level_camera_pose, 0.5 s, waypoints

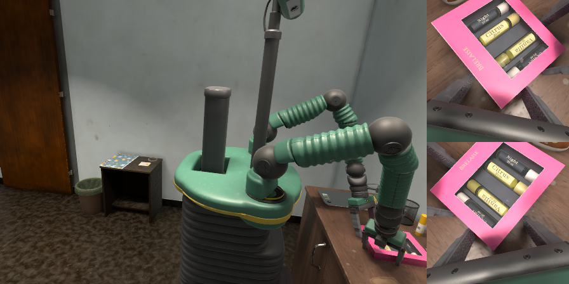R 663 635 767, 32 91 28, 67 0 -74, 97. L 687 635 898, 20 91 -37, -89 0 -46, 97. Base. Camera 1453, 2 30 95, 100 -6 0
R666659442532591528567500426097 L672659475520591463411500454097 B500500500

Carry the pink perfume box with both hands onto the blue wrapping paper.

R666656443532590529568500427094 L671656473519590461411500455096
